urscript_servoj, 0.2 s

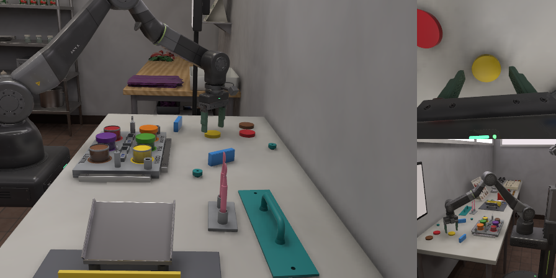R joints -27 54 62 0 64 70, 643 225 896, 0 0 -100, -69 -73 1, 82. Torso joints 453. Base. Camera 558 -970 1268, 6 94 -33, 100 -5 4
servoj([-0.4734, 0.9474, 1.0819, -0.0013, 1.1159, 1.2302])
rq_move(66)
set_torso([0.453])
set_base([0.000, 0.000, 0.0000])

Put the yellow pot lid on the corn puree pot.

servoj([-0.4734, 0.9513, 1.0836, -0.0013, 1.1099, 1.2301])
